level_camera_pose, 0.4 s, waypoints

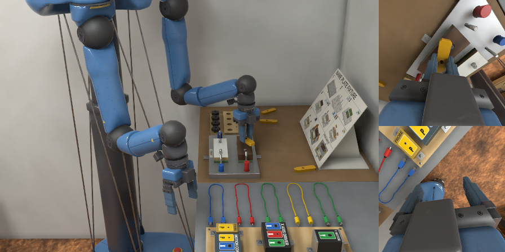R -48 826 1174, 9 99 -11, -59 -4 -81, 94. L 196 865 1657, 1 100 -1, -89 0 -46, 23. Base. Camera 964, -1 44 90, 100 3 0
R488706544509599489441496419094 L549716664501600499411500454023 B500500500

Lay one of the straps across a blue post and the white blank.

L528714647502600496400502493011
